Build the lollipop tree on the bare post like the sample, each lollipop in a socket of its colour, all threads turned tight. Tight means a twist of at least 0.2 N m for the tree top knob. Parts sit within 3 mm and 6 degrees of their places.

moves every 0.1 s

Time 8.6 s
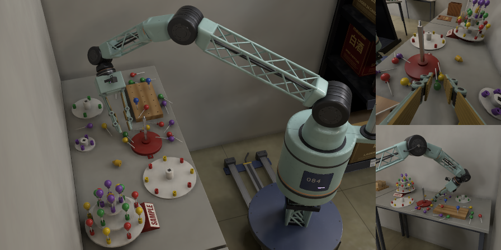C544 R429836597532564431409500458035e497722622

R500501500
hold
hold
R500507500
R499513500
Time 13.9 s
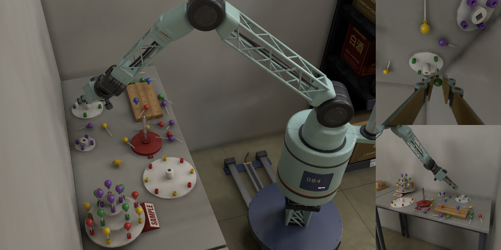C544 R382819621446568549422482440023e513680577

R498508501
R500504501501500501500
hold
hold
hold
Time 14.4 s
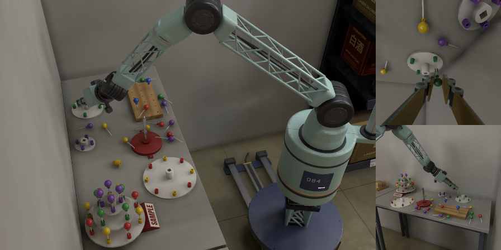C544 R382822622444566551423482439023e511682576

R501503500
R501507500
R501509500
R500509500
R500510500
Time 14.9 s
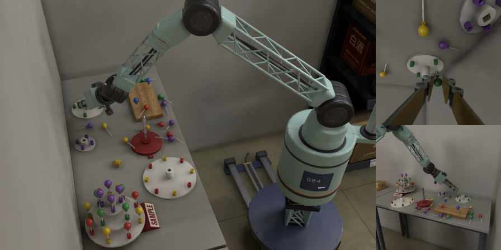C544 R382825622445566551423482439023e510683576

R500510501
R500508501
R500506500
hold
hold
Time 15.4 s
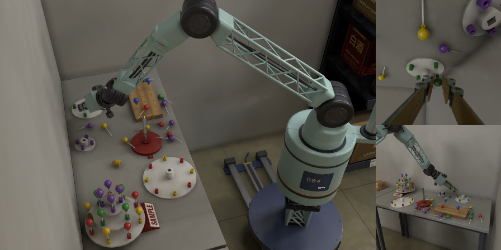C544 R382829622444566551423482439023e508686576

R500501500499500500510
hold
R500501500500500500500
R500500500
R500498500
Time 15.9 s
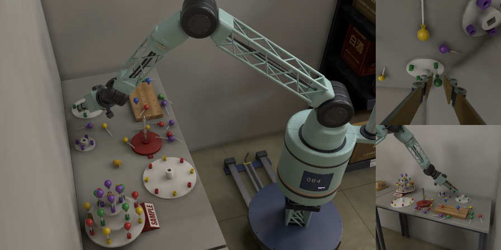C544 R382829622445566550423482439034e508686576

R502495499
R504490497
R512481493500499499500
R522476491500499498500
R537481492500498497500
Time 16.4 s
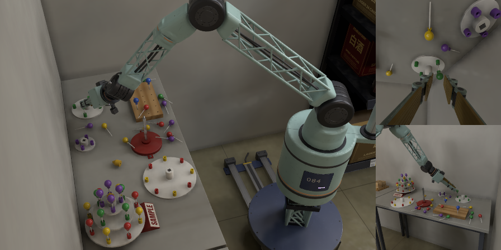C544 R389820619444567550424483438034e514678575

R547492493500496496500
R553498494499495495500
R554501495499495494500
R554504496499495493500
R554505496500495492500
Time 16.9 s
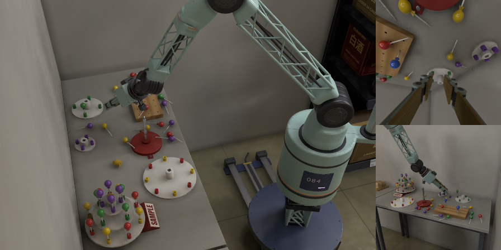C544 R418819615444571543430488430034e529662576

R554506496500494492500
R554508496499494492500
R554509497499495492500
R554511496499495492500
R553513497499495492500
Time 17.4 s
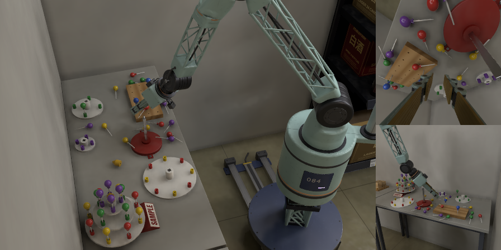C544 R447823613447577536438495421034e541652578

R552515497499495493500
R548518497500495494500
R543520497500496494500
R530521498500498495500
R518518500499499496500
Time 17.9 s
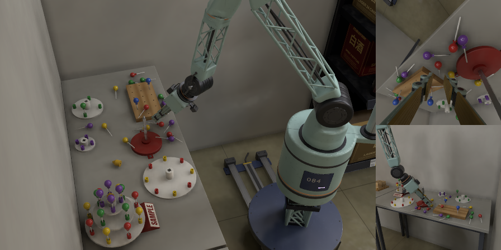C544 R468832611450581532445499417034e543650581

R508515500
R503509501500500498500
R500504500
R500501500
hold
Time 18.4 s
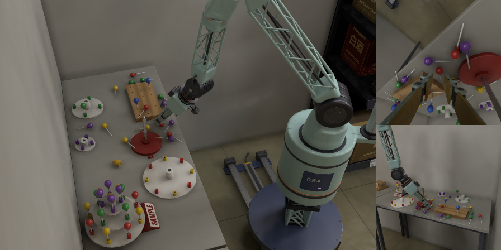C544 R470836611452582532445500417034e541653581

hold
R500507500
R500514500
R499515501
R500510501
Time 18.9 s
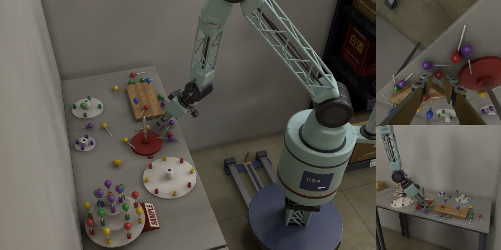C544 R469841611452582532445500417034e536656582

R500506500
R500504500
hold
hold
R501500500500500500466
hold
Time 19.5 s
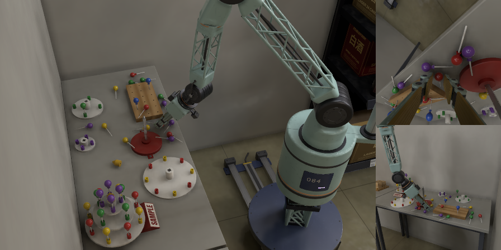C544 R470842611452582532445500417034e535657582

R500500500
hold
hold
hold
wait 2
R500495499
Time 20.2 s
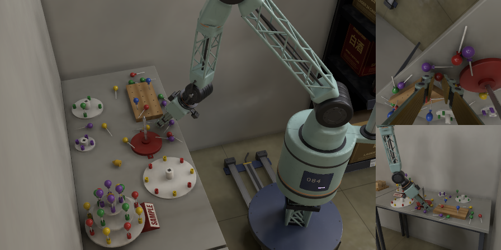C544 R470842611452582532445500417023e535657582

R500488498499500499500
R503481494498500496500
R504477489498500493500
R505480484497500492500
R505486483497500493500
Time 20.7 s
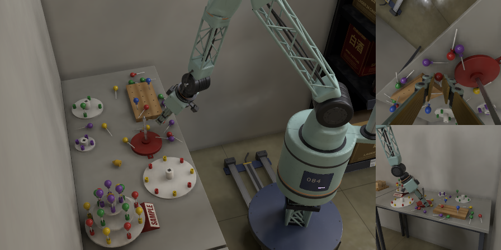C544 R471833607459586529445502417023e546648579

R504491485497499495500
R504493487497499495500
R503494490498500495500
R503494490498500496500
R503496491498500496500
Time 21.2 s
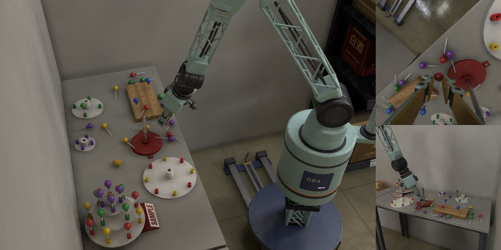C544 R473828600466591526446503416023e551644576

R503496491498500496500
R503496491498500496500
R503496491498500496500
R503496491498500496500
R503496490498499495500
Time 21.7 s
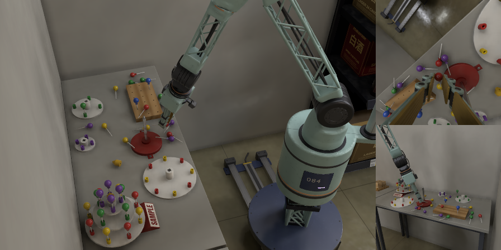C544 R475826595473594523446505416023e554643574

R504495489497499495500
R505496487497500494500
R505495484497500493500
R506494481496500491500
R508492476494500488500
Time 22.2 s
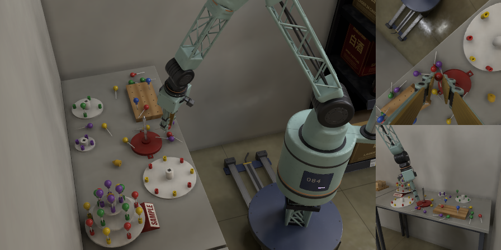C544 R477822587484597518447507416023e555642571

R509491472493500485500
R510490467492500483500
R510490465492499482500
R511491464491499482500
R511492465491500481500
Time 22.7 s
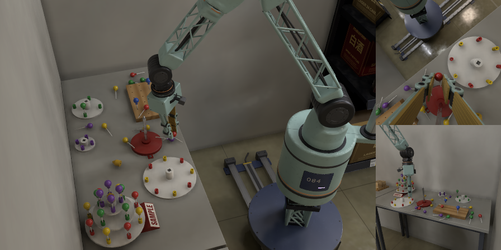C544 R483817569513599507451512414023e550645567

R511493464491500481500
R511493464491500481500
R512494463491501481500
R513496462491501481500
R514499460491500481500
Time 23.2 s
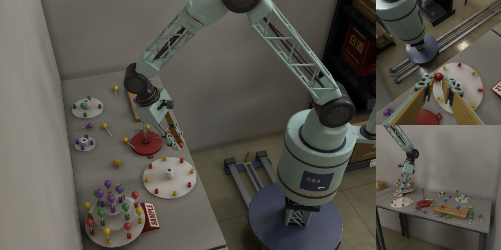C544 R489813548545589493456515412023e537656562

R514501458491500481500
R514506457492501481500
R515511459493501483500
R511516471494501487500
R507519484496501491500
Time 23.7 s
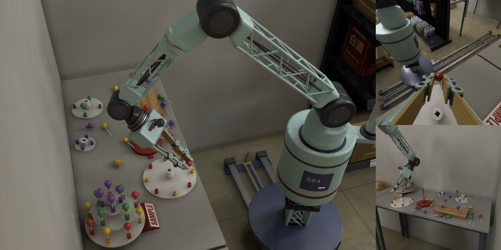C544 R497816526569571484462517409023e521672552

R503516495
R501511500
R500505502499501500500
hold
hold
